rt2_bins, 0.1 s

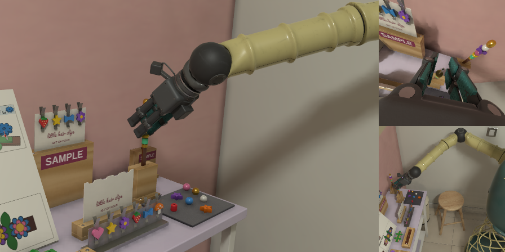R 885 246 179, 65 31 -69, 42 -91 -1, 27. Camera -65 674 435, 84 -49 -24, -48 -87 8

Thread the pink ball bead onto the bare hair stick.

0 128 128 128 128 128 128 194
